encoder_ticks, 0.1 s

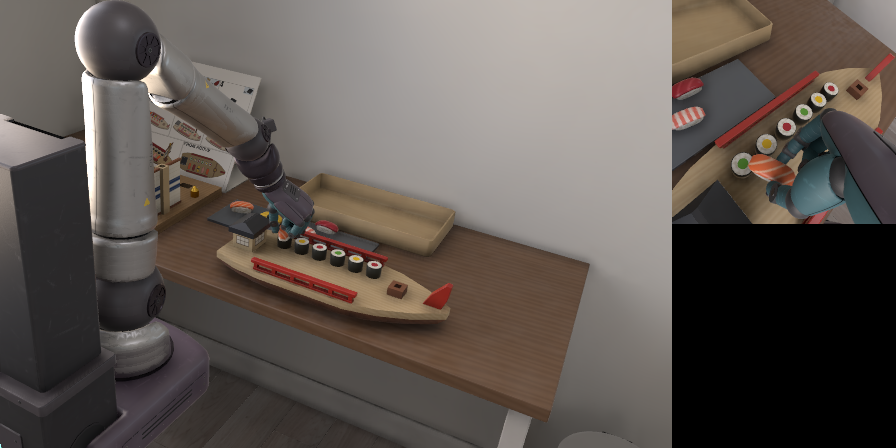R joints -11 3 -11 122 -30 33 94, 469 -29 107, 19 31 -93, 43 -88 -20, 9, tips 15 30 125, 16 63 126, 6 44 68, -10 41 61, -21 40 55. Torso joints 505. Base. Camera -534 -589 721, 81 37 -46, 46 -88 10
1923,2086,1922,3436,1703,2421,3118,9,15,30,125,16,63,126,6,44,68,-10,41,61,-21,40,55,505,0,0,2048

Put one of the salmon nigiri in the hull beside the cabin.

1874,2074,1939,3458,1624,2511,3366,0,16,34,124,16,59,125,6,44,69,-10,41,61,-21,40,55,505,0,0,2048
